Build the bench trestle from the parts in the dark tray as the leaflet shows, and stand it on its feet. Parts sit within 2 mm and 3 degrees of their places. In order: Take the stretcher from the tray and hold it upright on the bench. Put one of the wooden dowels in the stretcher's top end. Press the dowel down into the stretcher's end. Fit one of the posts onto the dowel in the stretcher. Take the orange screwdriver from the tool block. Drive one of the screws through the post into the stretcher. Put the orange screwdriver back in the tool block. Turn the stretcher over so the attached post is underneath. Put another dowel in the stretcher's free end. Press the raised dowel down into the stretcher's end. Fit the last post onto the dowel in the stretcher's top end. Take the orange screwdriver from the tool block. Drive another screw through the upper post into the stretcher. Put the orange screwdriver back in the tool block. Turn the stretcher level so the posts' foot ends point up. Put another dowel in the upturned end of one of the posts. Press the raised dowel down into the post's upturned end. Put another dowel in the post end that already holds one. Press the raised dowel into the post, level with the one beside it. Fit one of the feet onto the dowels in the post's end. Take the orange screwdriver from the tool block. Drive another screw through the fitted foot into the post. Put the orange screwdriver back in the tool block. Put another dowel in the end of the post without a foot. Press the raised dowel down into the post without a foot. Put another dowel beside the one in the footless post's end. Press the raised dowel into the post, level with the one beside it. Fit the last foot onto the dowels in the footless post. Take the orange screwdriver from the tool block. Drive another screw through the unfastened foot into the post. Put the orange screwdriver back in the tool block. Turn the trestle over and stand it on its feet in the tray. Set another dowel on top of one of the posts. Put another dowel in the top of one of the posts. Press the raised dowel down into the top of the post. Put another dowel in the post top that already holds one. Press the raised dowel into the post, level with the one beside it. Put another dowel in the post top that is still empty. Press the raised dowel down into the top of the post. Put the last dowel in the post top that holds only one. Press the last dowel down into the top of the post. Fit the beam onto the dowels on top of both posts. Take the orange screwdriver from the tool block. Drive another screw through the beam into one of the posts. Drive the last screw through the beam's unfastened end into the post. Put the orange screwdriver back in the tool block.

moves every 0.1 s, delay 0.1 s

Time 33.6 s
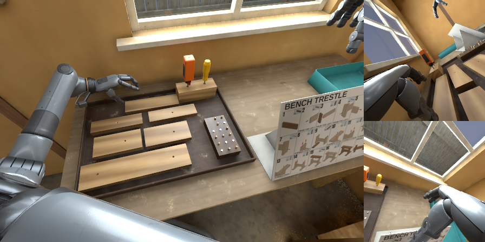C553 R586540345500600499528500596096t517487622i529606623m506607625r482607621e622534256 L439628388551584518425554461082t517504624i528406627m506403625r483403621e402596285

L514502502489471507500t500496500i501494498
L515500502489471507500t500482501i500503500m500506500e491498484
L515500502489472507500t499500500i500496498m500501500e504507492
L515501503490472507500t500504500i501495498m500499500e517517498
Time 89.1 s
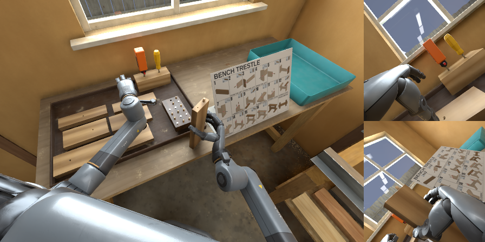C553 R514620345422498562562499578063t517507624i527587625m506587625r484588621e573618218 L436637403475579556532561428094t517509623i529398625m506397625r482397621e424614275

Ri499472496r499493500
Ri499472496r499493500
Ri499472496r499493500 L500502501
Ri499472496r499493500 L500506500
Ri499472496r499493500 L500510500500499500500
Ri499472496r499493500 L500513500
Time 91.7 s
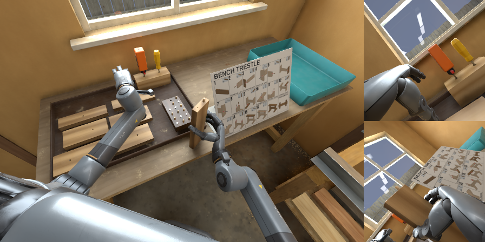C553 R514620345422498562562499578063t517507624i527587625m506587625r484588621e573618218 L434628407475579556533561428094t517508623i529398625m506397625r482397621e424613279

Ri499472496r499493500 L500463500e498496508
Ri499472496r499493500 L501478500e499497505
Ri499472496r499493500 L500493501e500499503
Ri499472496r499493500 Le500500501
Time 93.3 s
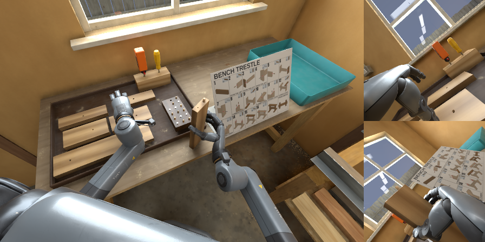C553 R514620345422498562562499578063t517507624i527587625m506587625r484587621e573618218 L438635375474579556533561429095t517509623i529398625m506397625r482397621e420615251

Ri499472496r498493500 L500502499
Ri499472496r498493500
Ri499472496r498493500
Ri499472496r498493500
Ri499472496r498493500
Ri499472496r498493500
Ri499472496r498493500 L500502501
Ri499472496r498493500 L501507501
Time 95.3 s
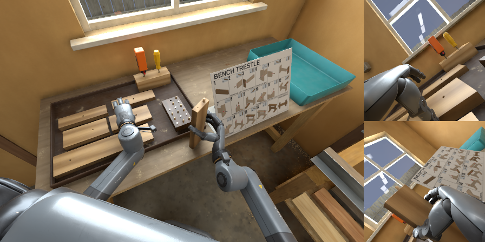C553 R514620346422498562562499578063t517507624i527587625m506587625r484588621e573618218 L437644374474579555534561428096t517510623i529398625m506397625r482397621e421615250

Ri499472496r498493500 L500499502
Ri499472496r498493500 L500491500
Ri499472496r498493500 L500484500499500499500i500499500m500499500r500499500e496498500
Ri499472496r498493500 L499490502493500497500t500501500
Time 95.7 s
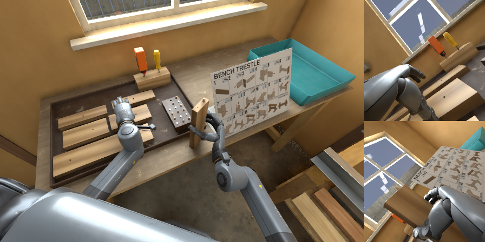C553 R514620345422498562562499578063t517507624i527587625m506587625r484587621e573618218 L437643375474579556533561428095t517509623i529398625m506397625r482397621e421615250

Ri499472496r498493500 L499499504487500494500i500499500
Ri499472496r498493500 L500503505484500493500
Ri499472496r498493500 L500503505484500493500
Ri499472496r498493500 L499503504484500493500t500501500
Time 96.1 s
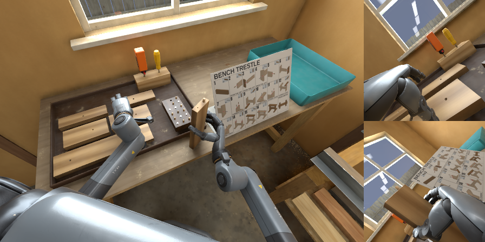C553 R514621345422498562562499578063t517507624i527587625m506587625r484588621e573618218 L436641376480587545537549421096t517509623i529397624m506396625r482396621e421615254

Ri499472496r498493500 L499503504484500493500
Ri499472496r498493500 L499504505484500493500
Ri499472496r498493500 L499504505484500492500
Ri499472496r498493500 L499504505484500492500
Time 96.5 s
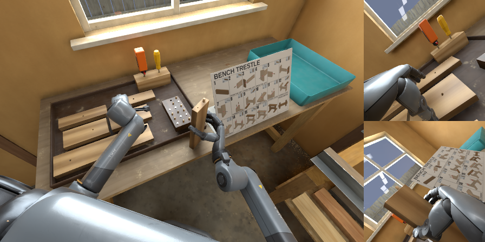C553 R514621345422498562562499578063t517507624i527587625m506587625r484588621e573618218 L436643377491598520541522412096t516510623i529397624m506396625r482396621e422616262

Ri499472496r498493500 L499503505485500494500
Ri499472496r498493500 L500502503491500497500
Ri499472496r498493500
Ri499472496r498493499
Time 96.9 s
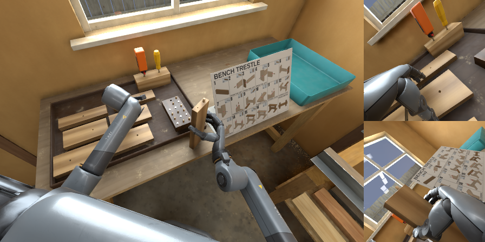C553 R514621345422498562562499578063t517507624i527587625m506587625r484587621e573618218 L436645378500600500542500409096t516510623i529397624m506396625r482396621e423615271

Ri499472496r498493499
Ri499472496r498493500
Ri499472496r498493500
Ri499472496r498493500
Ri499472496r498493500
Ri500472496r498493500 L500501501t500503499i500497499m500497500r500497500
Ri500472496r498493500 L498505503500500499500
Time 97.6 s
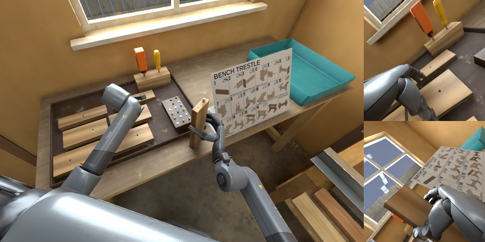C553 R514621345422498562562499578063t517507624i527587625m506587625r484587621e573618218 L436645378500600500542500409096t516510623i529397624m506396625r482396621e423615271

Ri500472496r498493500 L496510505m500497500
Ri500472496r498493500 L498515504
Ri500472496r498493500 L499519502
Ri500472496r498493500 L501519501e498500497
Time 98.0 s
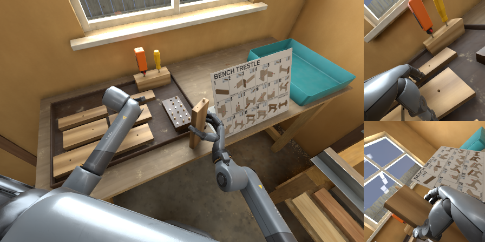C553 R514621345422498562562499578063t517507624i527587625m506587625r484587621e573618218 L435649379501600500542500409096t516513622i529394624m506393625r482393621e423615271

Ri500472496r498493500 L501516500
Ri500472496r498493500 L500511500
Ri500472496r498493500 L500507500
Rt504548487i500472496r498493500
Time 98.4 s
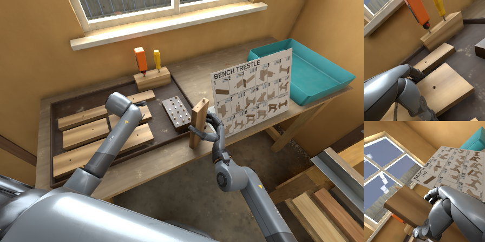C553 R514621345422498562562499578063t517507624i527587625m506587625r484587621e573618218 L435655379501600500542500409096t516513622i529394623m506393625r482393621e423615270

Ri500472496r498493500
Ri500472496r498493500 Lt500494502i500503501m500503500r500503500
Ri500472496r498493500 Lt500493502i500505501m500505500r500505500
Ri500472496r498493500 Lt500497501
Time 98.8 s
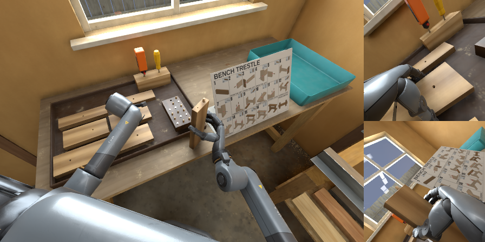C553 R514621345422498562562499578063t517507624i527587625m506587625r484587621e573618218 L435656379501600500542500409096t516511622i529396624m506395625r482395621e423615270

Ri500472496r498493500 Li499506500m500504500r500504500
Ri500472496r498493500 Lt500501500i499505500m500504500r500504500
Rt503548487i500472496r498493500 Li499505500m500504500r500504500
Ri500472496r498493500 Li500499500m500504500r500504500
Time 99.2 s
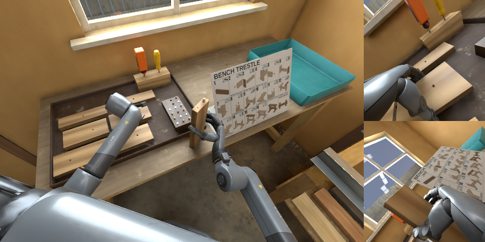C553 R514621345422498562562499578063t517507624i527587625m506587625r484587621e573618218 L435656379501600500542500409092t516510623i528402624m506400625r483401621e423615270

Ri500472496r498493500 Li500499500m500504500r500504500
Ri500472496r498493500 Lm500505500r500500499
Ri500472496r498493500 Lt500487503i499507501m500502500r500501500
Ri500472496r498493500 Lt501467504i499518502m500507500r500504500
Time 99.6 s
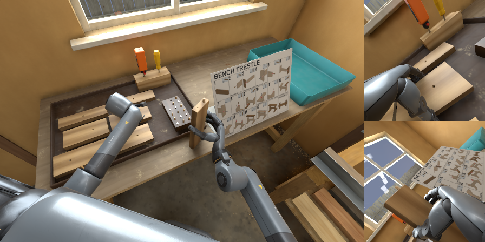C553 R514621345422498562562499578063t517507624i527587625m506587625r484587621e573618218 L435656379501600500542500409091t516510623i528402624m506404625r483403621e423615270

Ri500472496r498493500 Lt502449500i498527501m500512500r501507501
Ri500472496r498493500 Lt503446498i498529500m500515499r501509501
Ri500472496r498493500 Lt503448497i498530499m500516499
Ri500472496r498493500 Li498530499
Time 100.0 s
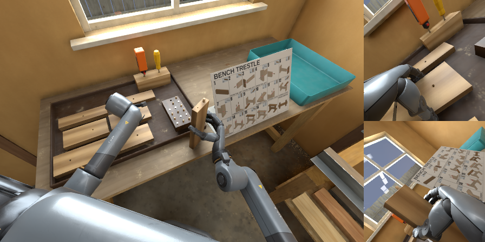C553 R514621345422498562562499578063t517507624i527587625m506587625r484587621e573618218 L435656379501600500542500409085t516505624i528404625m506403625r483403621e423615270

Ri500472496r498493500
Ri500472496r498493500 Lm500517499
Ri500472496r498493500
Ri500472496r498493500
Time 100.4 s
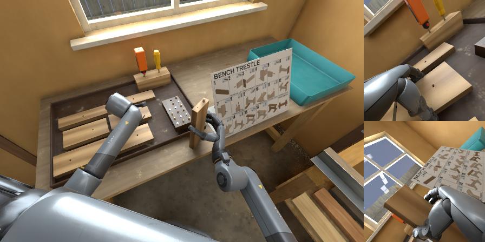C553 R514621345422498562562499578063t517507624i527587625m506587625r484587621e573618218 L435656379501600500542500409084t516504624i528404625m506403625r483403621e423615270

Ri500472496r498493500
Ri500472496r498493500
Ri500472496r498493500
Ri500472496r498493500
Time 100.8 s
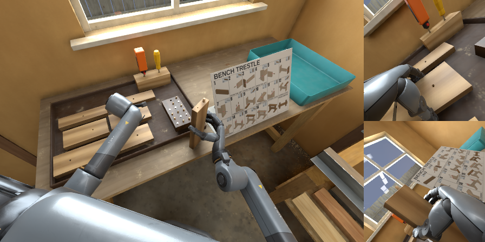C553 R514621345422498562562499578063t517507624i527587625m506587625r484587621e573618218 L435656379501600500542500409084t516504624i528404625m506403625r483403621e423615270

Ri500472496r498493500
Ri500472496r498493500
Ri500472496r498493500
Ri500472496r498493500
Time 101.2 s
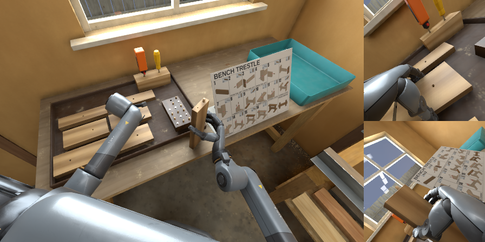C553 R514621345422498562562499578063t517507624i527587625m506587625r484587621e573618218 L435656379501600500542500409084t516504624i528404625m506403625r483403621e423615270

Ri500472496r498493500 L500498501
Ri500472496r498493500 L500495501
Ri500472496r498493500 L500489502
Ri500472496r498493500 L500483501
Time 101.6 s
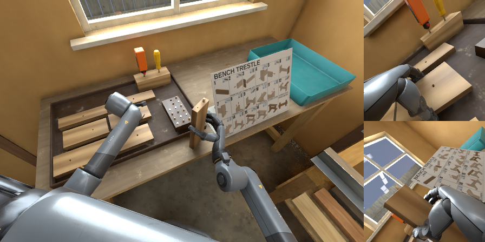C553 R514621345422498562562499578063t517507624i527587625m506587625r484587621e573618218 L435655379501600500542500409084t516504624i528404625m506403625r483403621e423615270

Ri500472496r498493500 L500475501
Ri500472496r498493500 L501471500500501500500
Ri500472496r498493500 L508472498500508500500
Ri500472496r498493500 L515476495500515500500
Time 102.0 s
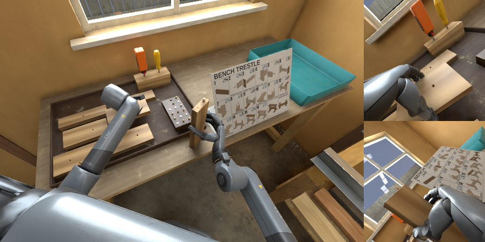C553 R514621345422498562562499578063t517507624i527587625m506587625r484587621e573618218 L436644378501600500540500409084t516504624i528404625m506403625r483403621e422614271

Ri500472496r498493500 L522475492500522500500
Ri500472496r498493500 L526470490500527500500t504450497
Ri500472496r498493500 L529468490500529500500
Ri500472496r498493500 L529468490500529500500
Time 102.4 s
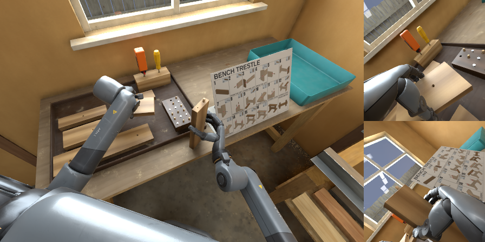C553 R514621345422498562562499578063t517507624i527587625m506587625r484587621e573618218 L446632375500600500507500400084t516504624i528404625m506403625r483403621e417612271

Ri500472496r498493500 L529467490499529500500
Ri500472496r498493500 L528466490499529500500
Ri500472496r498493500 L528466490500529500500
Ri500472496r498493500 L528466490500529499500
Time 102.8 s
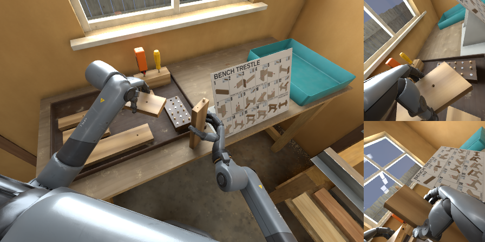C553 R514621345422498562562499578063t517507624i527587625m506587625r484587621e573618218 L458618370500600500464500407084t516504624i528404625m506403625r483403621e412608276

Ri500472496r498493500 L528465491500529499500
Ri500472496r498493500 L527465491500529500500
Ri500472496r498493500 L527466491499529500500
Ri500472496r498493500 L527465491499529499500
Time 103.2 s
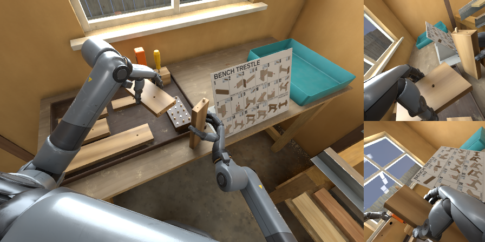C553 R514621345422498562562499578063t517507624i527587625m506587625r484587621e573618218 L470604365499600500428499431084t516504624i528404625m506403625r483403621e410603286

Ri500472496r498493500 L527466491500529499500
Ri500472496r498493500 L528467491500529500500
Ri500472496r498493500 L529471491499529500500
Ri500472496r498493500 L530474490499530500500t504451497i498531499r500509501e508475532
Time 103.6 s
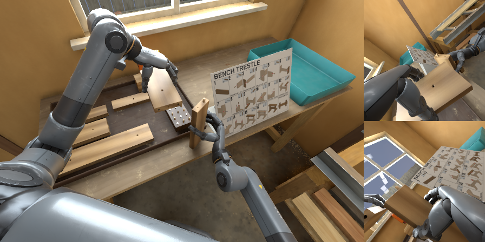C553 R515621345422498562562499578063t517507624i527587625m506587625r484587621e573618218 L481590361499600500405499468084t516504624i528404625m506403625r483403621e413596300

Ri500472497r498493500 L532479489500530499500e507474529
Ri500473497r498493500 L533484489500529499500e508473527
Ri500472496r498493500 L535492488499529500500e516479525
Ri500472496r498493500 L537499487500528500500e520483522
